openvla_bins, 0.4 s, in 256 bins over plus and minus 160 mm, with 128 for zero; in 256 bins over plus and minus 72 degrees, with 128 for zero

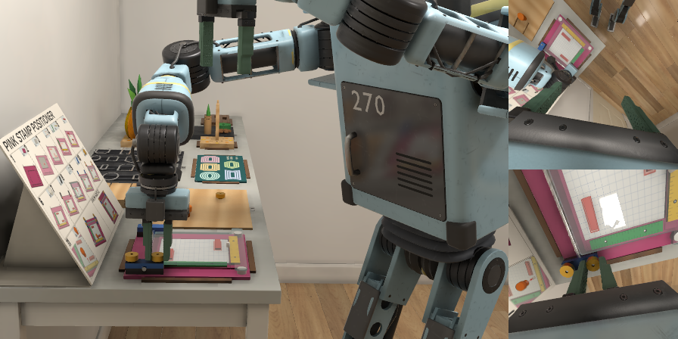R -180 156 1206, -4 97 24, 100 4 2, 22. L -49 -175 1061, -4 97 25, 55 23 -81, 110. Base. Camera 1325, 4 -97 -25

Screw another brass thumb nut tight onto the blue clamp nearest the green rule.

128 128 127 126 213 149 39 128 128 128 128 128 128 255 128 128 128
